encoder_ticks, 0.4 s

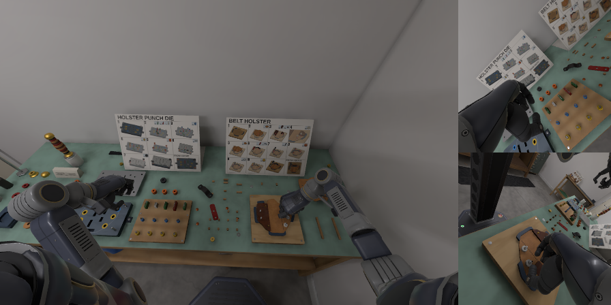R joints 53 37 -69 62 70 -92 -111, 414 -233 39, 0 0 -100, -36 93 0, 11, tips 18 29 107, 17 65 108, 6 44 74, -10 40 66, -21 39 59. L joints 67 12 -20 118 36 -103 -40, 363 368 229, 0 0 -100, -98 19 0, 11, tips 17 -29 106, 17 -65 108, 6 -44 74, -10 -40 66, -22 -39 59. Torso joints 728. Base. Head 3 48. Camera 112 4 768, 67 3 -74, 5 -100 0
2656,2474,1263,2750,2850,1003,791,11,18,29,107,17,65,108,6,44,74,-10,40,66,-21,39,59,2809,2187,1820,3388,2458,871,1588,11,17,-29,106,17,-65,108,6,-44,74,-10,-40,66,-22,-39,59,728,0,0,2048,2082,2594

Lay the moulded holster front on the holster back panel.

2682,2500,1260,2835,2875,949,858,11,18,29,107,17,65,108,6,44,74,-10,41,65,-21,39,60,2809,2188,1820,3387,2458,871,1588,11,17,-29,106,17,-65,108,6,-44,74,-10,-41,65,-21,-39,59,728,0,0,2048,2083,2594
